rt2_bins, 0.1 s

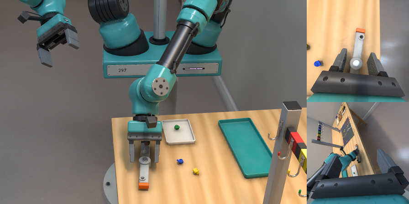R 578 -347 278, 85 21 -47, -15 -77 -62, 94. L 772 -117 40, 64 -6 -77, -9 -100 0, 56. Camera 1777 -190 868, -84 8 -54, 8 100 2

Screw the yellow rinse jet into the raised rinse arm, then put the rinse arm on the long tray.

0 128 128 128 128 128 128 0 128 128 125 128 128 128 103
